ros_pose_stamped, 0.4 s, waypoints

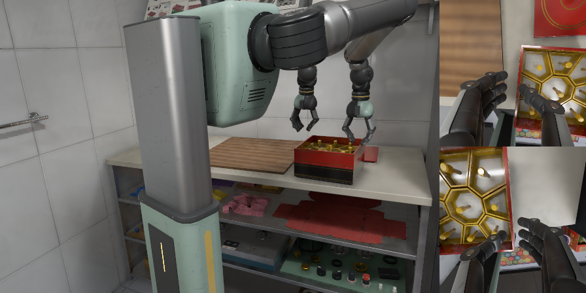R 618 -128 162, 0 0 -100, 25 -97 0, 19, tips 0 -19 145, 23 17 147, 0 18 147, -23 17 147. L 631 113 179, 12 14 -98, 24 -96 -11, 19, tips 0 19 145, 23 -18 146, 0 -18 146, -23 -18 147. Base. Camera -527 -649 495, 64 72 -27, 73 -67 -7
right_pose: {position: {x: 0.6178, y: -0.1276, z: 0.1619}, orientation: {x: -0.992, y: -0.127, z: -0.002, w: 0.001}}
right_gripper: {position: 0.0190}
right_thumb: {thumb_x: 0.0000, thumb_y: -0.0191, thumb_z: 0.1448}
right_index: {index_x: 0.0230, index_y: 0.0175, index_z: 0.1471}
right_middle: {middle_x: 0.0000, middle_y: 0.0176, middle_z: 0.1471}
right_ring: {ring_x: -0.0230, ring_y: 0.0175, ring_z: 0.1469}
left_pose: {position: {x: 0.6308, y: 0.1130, z: 0.1792}, orientation: {x: -0.989, y: -0.119, z: -0.067, w: 0.061}}
left_gripper: {position: 0.0187}
left_thumb: {thumb_x: 0.0000, thumb_y: 0.0188, thumb_z: 0.1452}
left_index: {index_x: 0.0230, index_y: -0.0176, index_z: 0.1465}
left_middle: {middle_x: 0.0000, middle_y: -0.0176, middle_z: 0.1464}
left_ring: {ring_x: -0.0230, ring_y: -0.0175, ring_z: 0.1466}
base: {forward: 0.0000, left: 0.0000, turn_left: 0.000}

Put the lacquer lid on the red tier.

right_pose: {position: {x: 0.6179, y: -0.1256, z: 0.1619}, orientation: {x: -0.992, y: -0.128, z: 0.000, w: 0.000}}
right_gripper: {position: 0.0193}
right_thumb: {thumb_x: 0.0000, thumb_y: -0.0200, thumb_z: 0.1447}
right_middle: {middle_x: 0.0000, middle_y: 0.0177, middle_z: 0.1470}
right_ring: {ring_x: -0.0230, ring_y: 0.0176, ring_z: 0.1469}
left_pose: {position: {x: 0.5651, y: 0.1700, z: 0.1954}, orientation: {x: -0.997, y: -0.083, z: -0.005, w: 0.001}}
left_gripper: {position: 0.0186}
left_thumb: {thumb_x: 0.0000, thumb_y: 0.0187, thumb_z: 0.1452}
left_index: {index_x: 0.0230, index_y: -0.0184, index_z: 0.1463}
left_middle: {middle_x: 0.0000, middle_y: -0.0175, middle_z: 0.1464}
left_ring: {ring_x: -0.0230, ring_y: -0.0183, ring_z: 0.1460}
base: {forward: 0.0000, left: -0.0001, turn_left: 0.000}
